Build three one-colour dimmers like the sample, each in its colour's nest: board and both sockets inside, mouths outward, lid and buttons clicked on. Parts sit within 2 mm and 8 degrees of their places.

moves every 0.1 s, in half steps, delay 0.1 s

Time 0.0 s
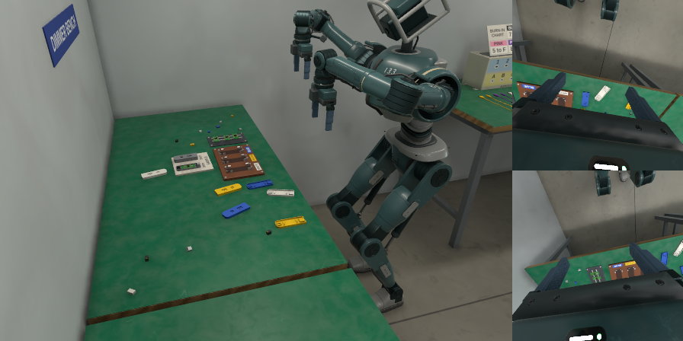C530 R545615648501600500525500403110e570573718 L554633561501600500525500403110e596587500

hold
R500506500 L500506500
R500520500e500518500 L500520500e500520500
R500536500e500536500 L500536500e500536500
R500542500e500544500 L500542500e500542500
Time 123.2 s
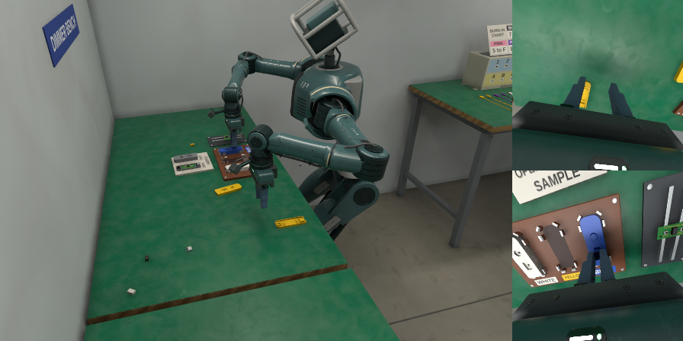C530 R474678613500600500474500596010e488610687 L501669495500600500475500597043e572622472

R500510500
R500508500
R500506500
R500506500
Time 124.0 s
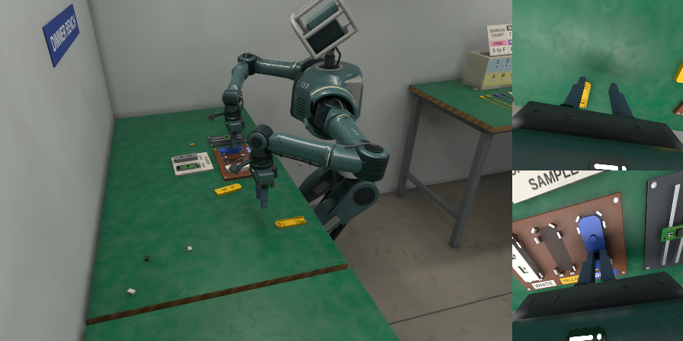C530 R474680613500600500474500596010e488612686 L501669495500600500475500597043e572622472

hold
R500508500
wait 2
R500504500
R500500500500500500510
R500500500500500500507
hold
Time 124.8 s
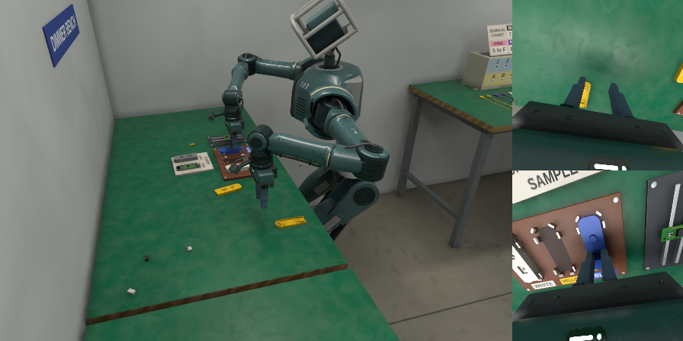C530 R474681613500600500474500597018e488612686 L501669495500600500475500597043e572622472

hold
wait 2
R499482502 L515500500500500500513
R498464506500496500500 L534502500
R494450527500482500500 L561508497
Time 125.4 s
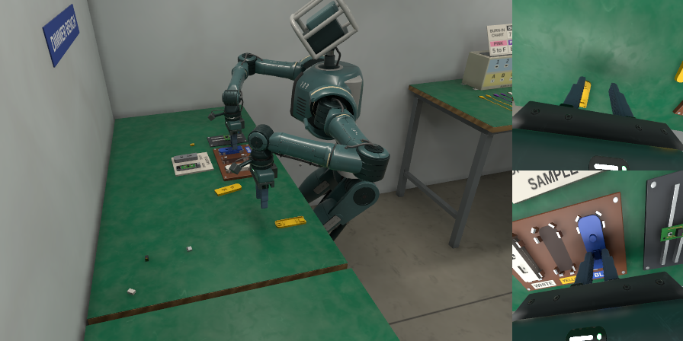C530 R474679614500600500474500596017e488611687 L502669495500600500475500597049e573622473

R488448555500462500500 L580518497
R483462576500440500500 L578538498
R480478588500424500500 L565554499e577510536
R477492591502418499500 L542550500
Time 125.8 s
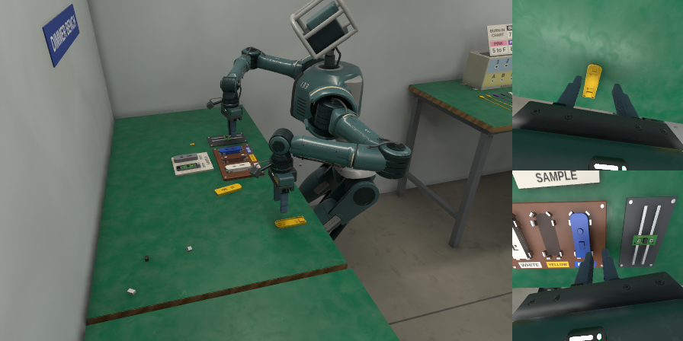C530 R472669624500600499448500585017e493607697 L517673495500600500475500597056e590623478

R477498591502414499500 L521536500
R479502592501414498500e542508561 L508520500
R478502594500414500500e545506557 L502506499
R479500592502416501500e542506548
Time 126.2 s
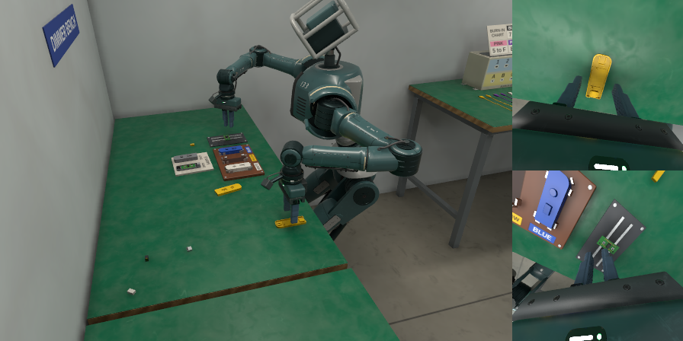C530 R467668645501600500407501537017e502609712 L524682494500600500475500597056e597624482

R479500584502422501500
R485500562500442500500
R489500543501462498500
R494500519502480499500
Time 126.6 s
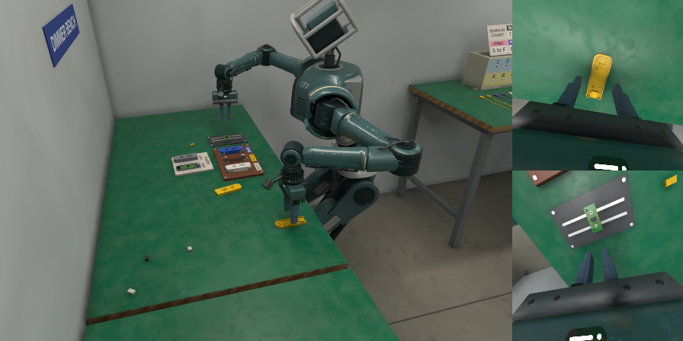C530 R462668662500600499401500483017e510611721 L524681494500600500475500597056e597624482

hold
hold
R500500500
L500502500500500500487
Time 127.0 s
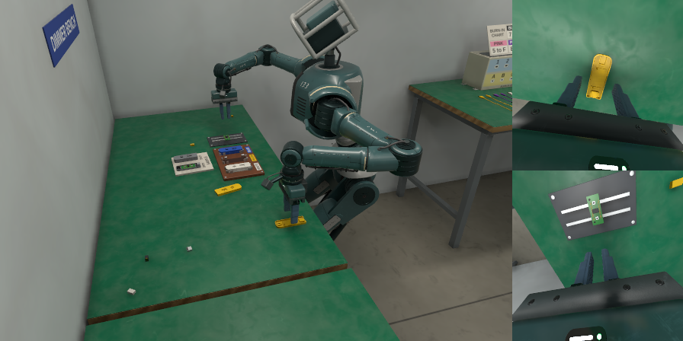C530 R462668665500600500403500474017e511611722 L524681494500600500475500597056e597624482

L499510502
L499520502
L500524500
L498522499
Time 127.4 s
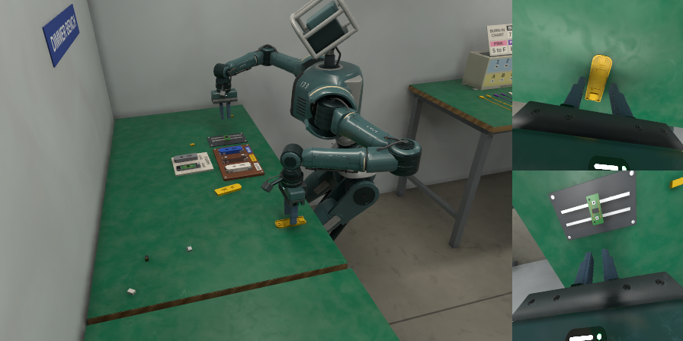C530 R462668665500600500403500474017e511611722 L524684495500600500475500597043e597623482

L498516499
L500510500
L500504500
hold
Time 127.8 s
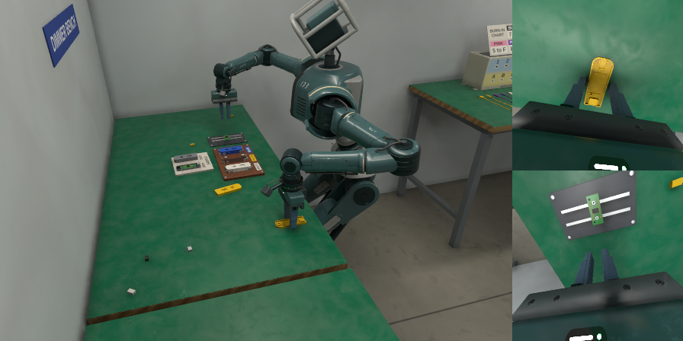C530 R462668665500600500403500474017e511611722 L523688495500600500475500597043e596623481

L500500500500500500483
hold
hold
hold
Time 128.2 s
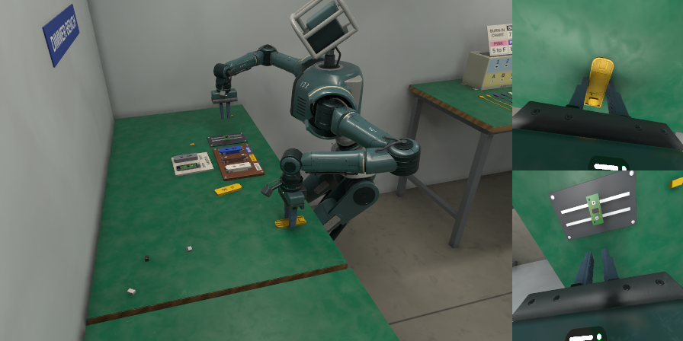C530 R462668665500600500403500474017e511611722 L523688494500600500475500597033e596623481

hold
L500500500500500500492
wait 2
L498482501
L494460507e494508498
L479442521e470508487
L457434539e440502470
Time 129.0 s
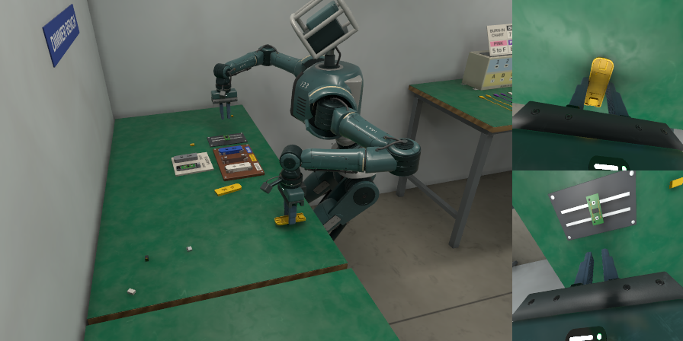C530 R462668665500600500403500474017e511611722 L523683495500600500475500597033e596623481

L435456562e400494458
L423484581
L421498589
L424500592
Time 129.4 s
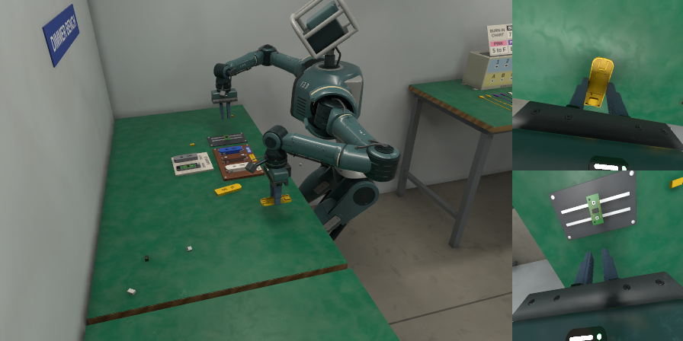C530 R462668665500600500403500474017e511611722 L510674508500600500475500597033e576622473

L430500596
L433500599
L438500603
L443500606
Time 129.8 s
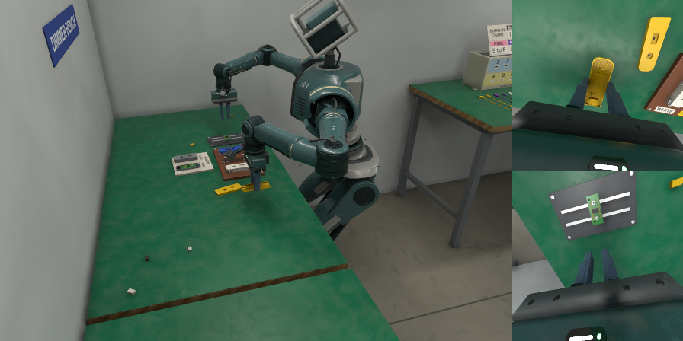C530 R462668665500600500403500474017e511611722 L494674529501600499475501597033e543618473

L449500606e375486554
L453500609501498502500e381482569
L458500613e392484576
L464500612502500501500
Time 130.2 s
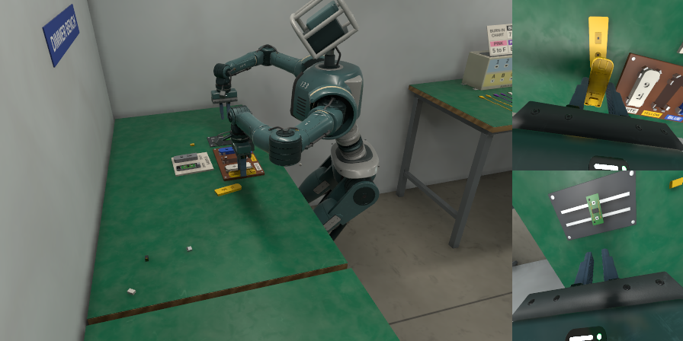C530 R462668665500600500403500474017e511611722 L483674553500600499474501597033e514614485

L470498614
L474500615
L481508613
L486516602
